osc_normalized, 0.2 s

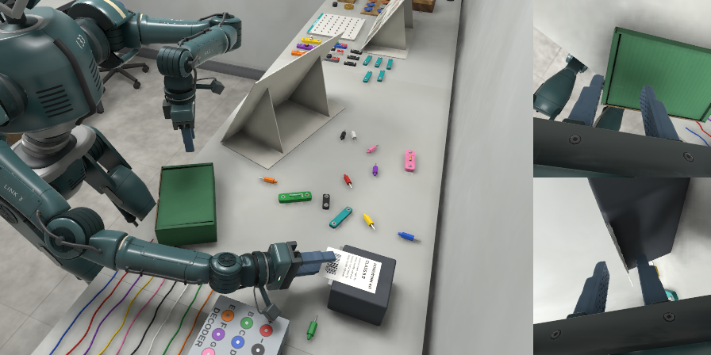R 765 -89 878, 79 58 -17, -21 0 -98, 32. L 363 74 960, 2 0 -100, 48 -88 0, 43. Base. Camera 834 -577 1558, -28 68 -68, 93 38 0

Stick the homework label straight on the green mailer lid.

[0.000, 0.000, 0.000, 0.000, 0.000, 0.000, 0.98, 0.000, 0.000, 0.000, 0.000, 0.000, 0.000, 0.23, 0.000, 0.000, 0.000]
